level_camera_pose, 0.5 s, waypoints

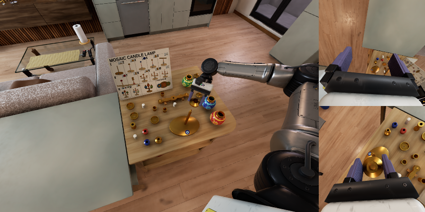R 184 504 354, -33 71 -62, -88 0 47, 49. L -405 304 -81, 0 100 0, -35 0 94, 94. Base. Camera 749, 0 84 54, 100 0 0
R546626339467571438412500547049 L399576230500600500465500594094 B500500500

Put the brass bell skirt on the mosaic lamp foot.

R541631330467571438412500547039 L399576230500600500466500594094
